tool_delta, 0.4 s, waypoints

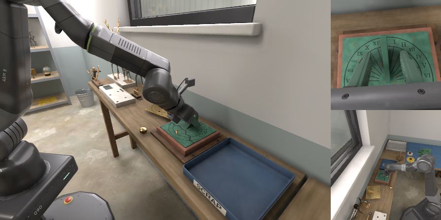R 91 326 504, 53 77 37, 57 0 -82, 43. Camera 383, -2 47 88, 100 3 0

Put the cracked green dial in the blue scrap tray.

R500500500500499500464
